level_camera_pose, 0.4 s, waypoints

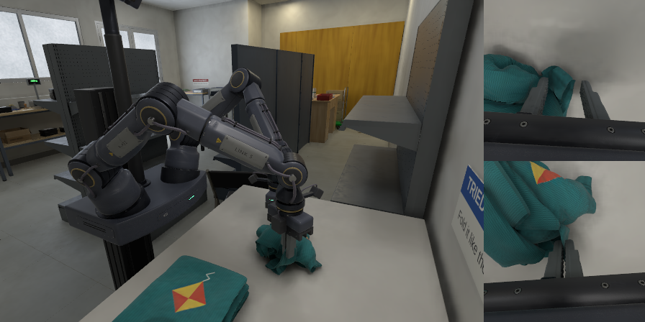R 105 441 546, 0 100 1, 58 0 -82, 3. L 107 483 750, 0 100 0, 47 0 88, 44. Base. Camera 1302, -1 33 94, 100 3 0
R526610386500600501558500418003 L527621438500600500547500588044 B500500500

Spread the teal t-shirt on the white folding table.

R526610386500600500558500419005 L527621438500600500546500589044 B501501501
